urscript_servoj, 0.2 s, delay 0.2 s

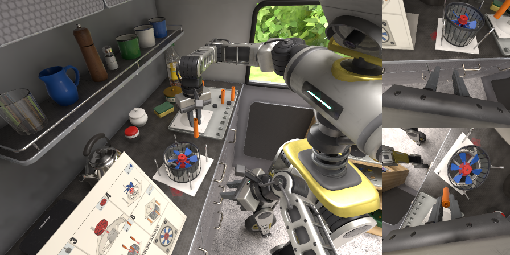R joints 70 60 -64 125 87 -103 -42, 355 -231 1037, 0 0 -100, 97 25 0, 17. L joints 53 38 -97 138 10 -67 61, 306 -3 930, 48 -51 -71, -73 -68 0, 30. Torso joints 478. Base. Camera 441 306 1491, -10 -74 -66, -98 20 -8
servoj([1.2194, 1.0472, -1.1119, 2.1855, 1.5105, -1.7950, -0.7300]) # right
rq_move(217) # right
servoj([0.9215, 0.6607, -1.6936, 2.4033, 0.1733, -1.1768, 1.0677]) # left
rq_move(184) # left
set_torso([0.478])
set_base([0.000, 0.000, 0.0000])

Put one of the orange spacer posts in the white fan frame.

servoj([1.4097, 0.7168, -1.2870, 1.9965, 1.5312, -1.7802, -0.5537]) # right
rq_move(254) # right
servoj([0.9219, 0.6611, -1.6936, 2.4028, 0.1739, -1.1750, 1.0674]) # left
set_base([0.000, 0.000, 0.0004])
